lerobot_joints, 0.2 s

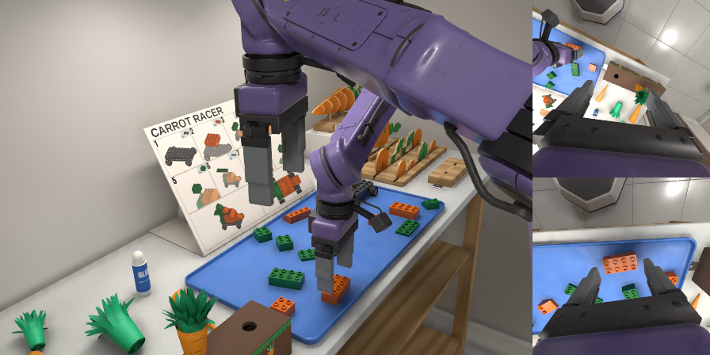R joints 112 -2 63 87 -43 -78 107, 434 86 54, 0 -1 -100, 12 99 -1, 77. L joints 156 54 48 99 -10 -126 79, 445 301 329, 0 0 -100, 0 100 0, 94. Torso joints 658. Camera 217 820 574, 39 -83 -40, -91 -41 -5
{"right_j1.pos": 111.7, "right_j2.pos": -1.8, "right_j3.pos": 63.3, "right_j4.pos": 87.1, "right_j5.pos": -42.8, "right_j6.pos": -78.3, "right_j7.pos": 107.1, "right_grip.pos": 81, "left_j1.pos": 156.3, "left_j2.pos": 53.9, "left_j3.pos": 48.0, "left_j4.pos": 99.3, "left_j5.pos": -9.6, "left_j6.pos": -125.9, "left_j7.pos": 79.4, "left_grip.pos": 100, "t1.pos": 657.7}

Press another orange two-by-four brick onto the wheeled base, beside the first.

{"right_j1.pos": 111.7, "right_j2.pos": -1.7, "right_j3.pos": 63.2, "right_j4.pos": 87.1, "right_j5.pos": -43.0, "right_j6.pos": -78.2, "right_j7.pos": 107.1, "right_grip.pos": 81, "left_j1.pos": 156.2, "left_j2.pos": 54.0, "left_j3.pos": 48.0, "left_j4.pos": 99.3, "left_j5.pos": -9.7, "left_j6.pos": -125.8, "left_j7.pos": 79.3, "left_grip.pos": 100, "t1.pos": 658.0}
